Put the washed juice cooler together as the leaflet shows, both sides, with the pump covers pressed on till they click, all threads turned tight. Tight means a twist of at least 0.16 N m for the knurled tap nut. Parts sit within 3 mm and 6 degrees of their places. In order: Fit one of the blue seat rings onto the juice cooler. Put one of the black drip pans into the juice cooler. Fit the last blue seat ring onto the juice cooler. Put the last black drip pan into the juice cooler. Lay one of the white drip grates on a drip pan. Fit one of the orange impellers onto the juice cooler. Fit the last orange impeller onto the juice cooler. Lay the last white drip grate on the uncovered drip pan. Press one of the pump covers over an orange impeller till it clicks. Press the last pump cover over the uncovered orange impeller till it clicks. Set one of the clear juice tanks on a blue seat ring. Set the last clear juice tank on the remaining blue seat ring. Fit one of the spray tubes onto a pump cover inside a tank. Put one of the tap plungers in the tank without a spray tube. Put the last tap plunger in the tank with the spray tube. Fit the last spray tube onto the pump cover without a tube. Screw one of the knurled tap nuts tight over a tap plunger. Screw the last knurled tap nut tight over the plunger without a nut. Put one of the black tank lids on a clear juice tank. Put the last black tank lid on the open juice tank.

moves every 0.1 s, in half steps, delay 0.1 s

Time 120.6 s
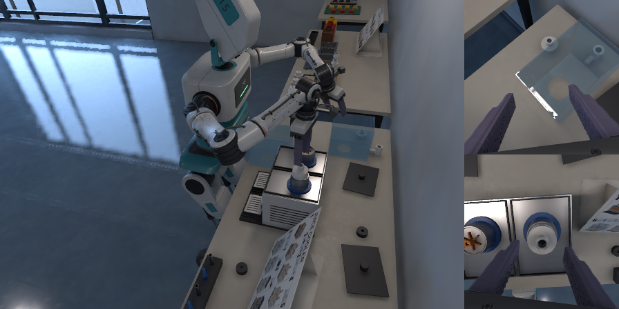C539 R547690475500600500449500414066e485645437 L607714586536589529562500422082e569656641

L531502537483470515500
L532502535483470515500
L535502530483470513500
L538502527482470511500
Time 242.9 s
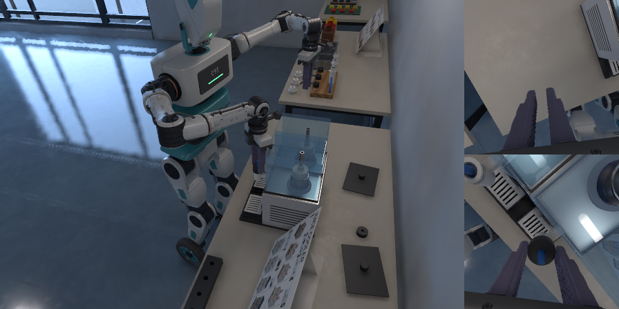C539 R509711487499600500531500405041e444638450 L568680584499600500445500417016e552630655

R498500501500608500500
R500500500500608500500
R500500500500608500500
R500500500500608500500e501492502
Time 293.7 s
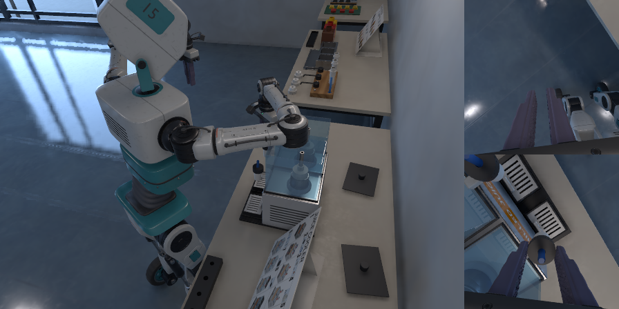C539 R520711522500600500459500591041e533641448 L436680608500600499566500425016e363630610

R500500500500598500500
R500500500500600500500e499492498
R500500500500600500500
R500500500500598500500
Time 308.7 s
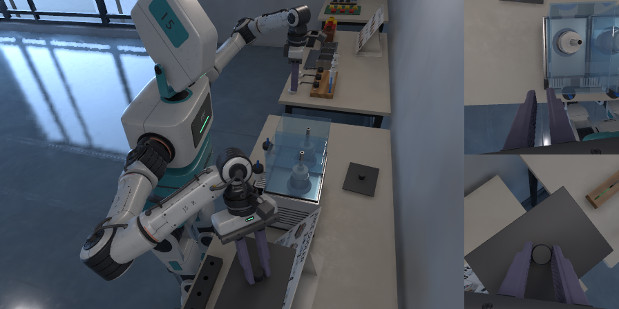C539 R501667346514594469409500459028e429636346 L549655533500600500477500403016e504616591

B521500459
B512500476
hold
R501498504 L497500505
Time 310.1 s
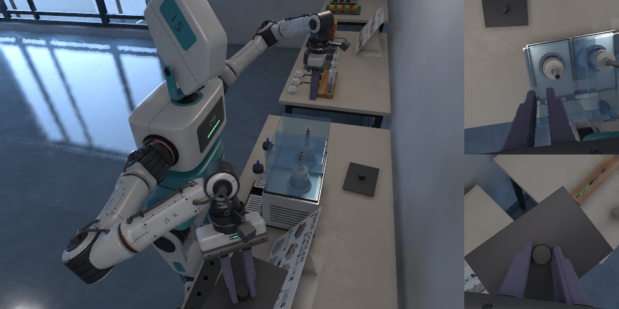C539 R494667338510594468405500469028e420636345 L561656518500600500467500406016e526616578

R500538500e500538500 L500540500e501538502
R500546500e498542501 L500548500e501544502
R500548500e498542501 L500548500e501544502
R500540500e500540500 L500542500e500542500
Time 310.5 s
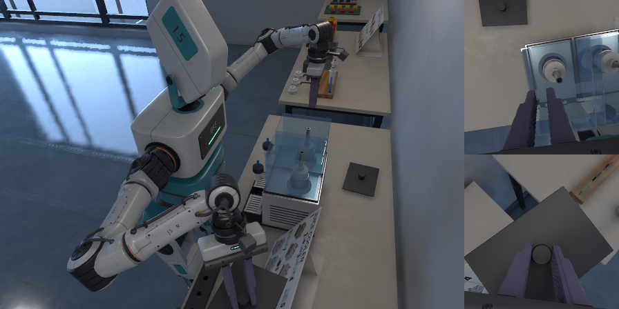C539 R493677338510594468405500469028e420643345 L561665518499600500467500406016e526624578

R500528500e504536501 L500528500e499536498
R501512502e504522501 L500512500e501520496
Le499504498
hold
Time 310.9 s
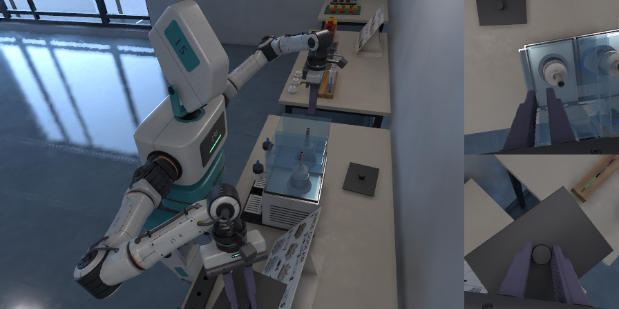C539 R494682338510594468405500469028e420651345 L562670518500600500467500406016e526631578

hold
hold
R506488515500494500500
R515474531500486500500
R527460555500476500500
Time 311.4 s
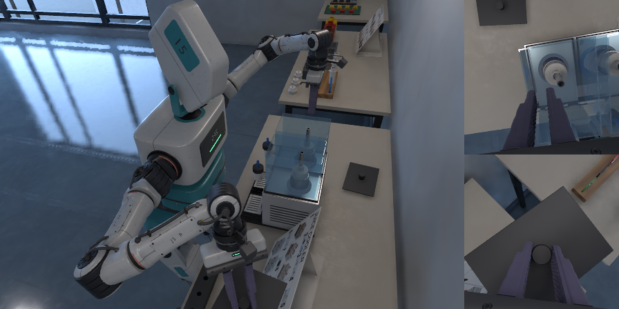C539 R494681339511594468406500467028e421650345 L561670518500600500467500406016e526631578

R538452573500470500500
R547454585500466500500
R555464589500464500500e555456512
R561476589500464500500e552450517
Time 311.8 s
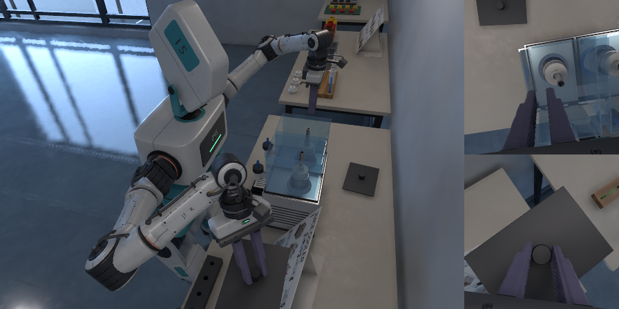C539 R502671354518594471415500448028e430643346 L561670518500600500467500406016e526631578

R567482588502466499500e553450521
R571490587502466499500e558460522
R571498589502464499500e562470525
R569500589501464498500e563476527
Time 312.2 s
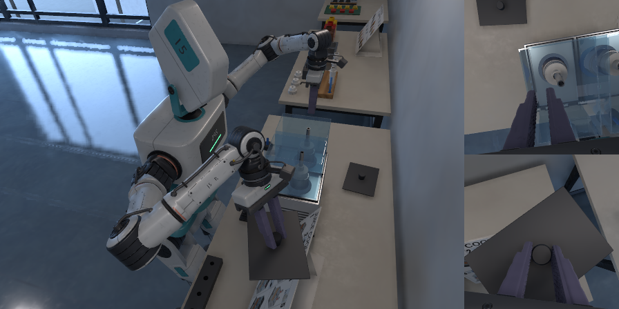C539 R516667374524594476432499427028e443633350 L561670518500600500467500406016e526631578

R567500590499464498500e566480530
R562498593499464498500e565480534
R555500599502464499500e562484537
R544500602502464499500e558486538
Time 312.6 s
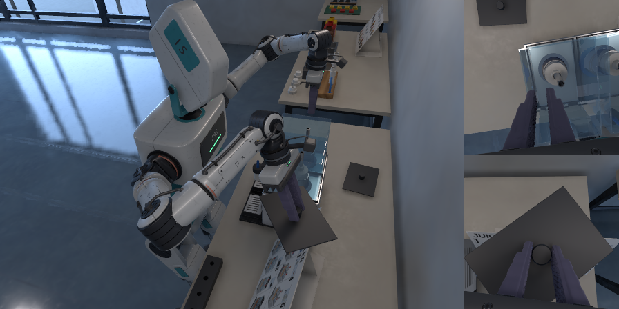C539 R531667394530594484455499411028e458627357 L561670518500600500467500406016e526631578

R534500605501464498500e554486539
R525498609501464498500e551486542
R517498609500464500500e549490545
R513500610500466500500e546490548
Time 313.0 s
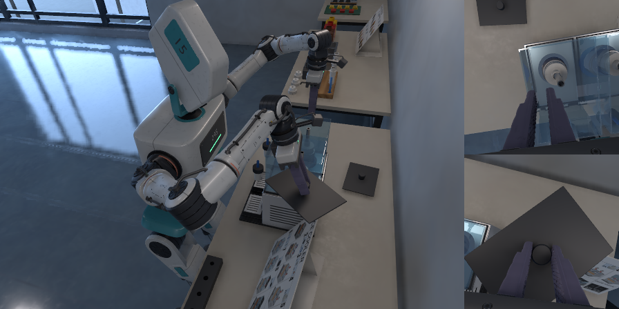C539 R539667418533594493481500402028e471624367 L561670518500600500467500406016e526631578

R509500611502466499500e544490550
R507498612502464499500e543492553
R506498610502464499500e542494557
R507500612499464498500e547506562
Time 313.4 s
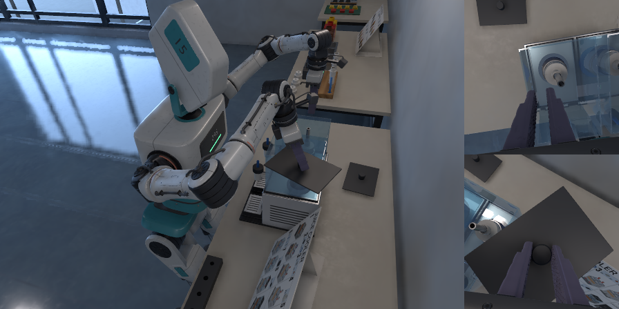C539 R541667442533594502508500400028e481622379 L561670518500600500467500406016e526631578

R507500612499464498500
R508502608502466499500
R505504598502470499500
R503516565502478499500
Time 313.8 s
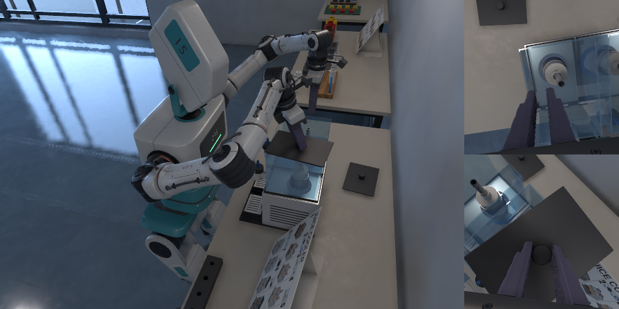C539 R543667467531594511535499406028e491623394 L561670518500600500467500406016e526631578

R502524532501488498500
R501518510
R500506500500500500500
R499500498
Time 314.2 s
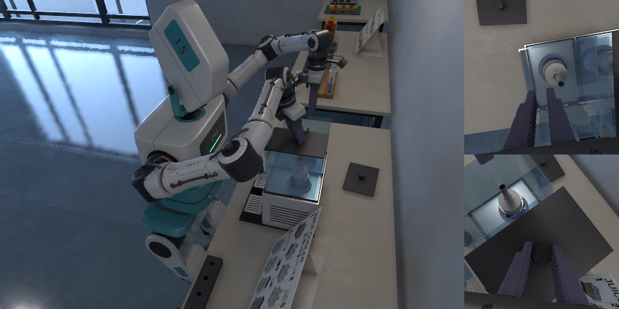C539 R544671477531594515545500411028e495625399 L562670518500600500467500406016e526631578

hold
hold
R499506498
R498514499500502500500
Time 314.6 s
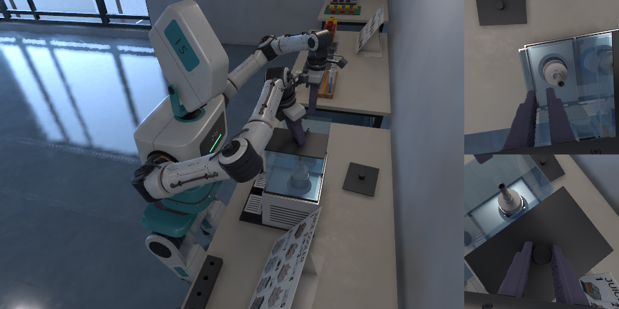C539 R543672477531594515545500411028e495625399 L561670518500600500467500406016e526631578

R498520499
R499520498e498502494
R500518500
R498514501
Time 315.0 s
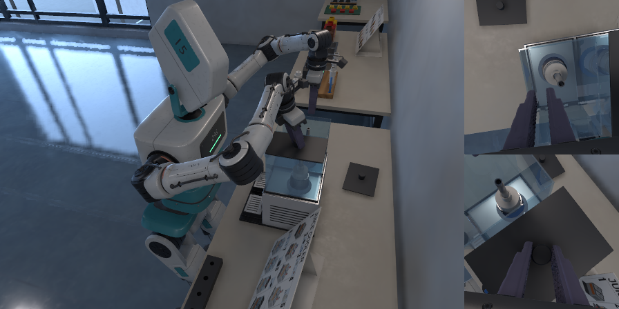C539 R543676476531594515544500410028e495627398 L561670518500600500467500406016e526631578

hold
hold
R502502499
hold
R500504500500500500513
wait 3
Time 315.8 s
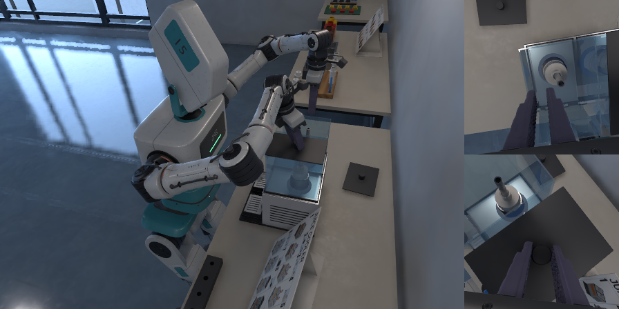C539 R543677476531594515544500410028e495627398 L561670518500600500467500406016e526631578

hold
hold
R500496500 L501498502500498500540
R500480500 L503490503500494500500
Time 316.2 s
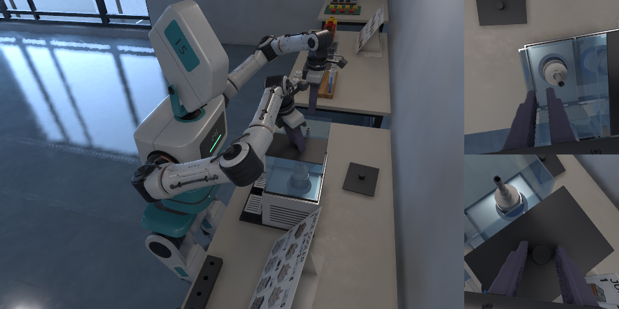C539 R543678476531594515544500410041e495627398 L561670518500600500467500406016e526631578

R499460496500502500500 L506484507501486502500e495484495
R493448473499510504500 L519488516501476504500e491478496
R486446448498518507500 L531496525501470504500e489480499
R481470420496526507500 L537506530501466504500e492488500
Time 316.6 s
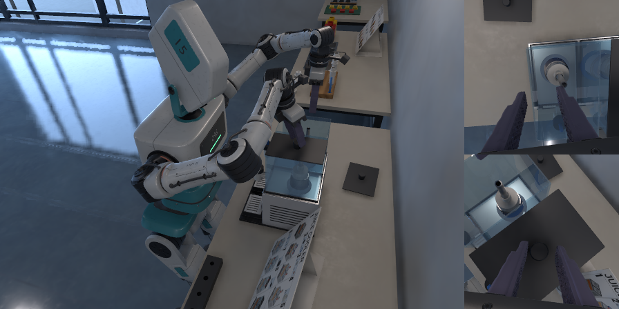C539 R542670474530594514541500409041e493624398 L564668520498600500477499403056e525628577

R476498401496530509500 L537514531501464502500e498498501
R474514393499530511500 L537520531501464502500
R472520394499530511500 L537522530501464504500
R472522396497530511500e462510436 L537524530501464504500
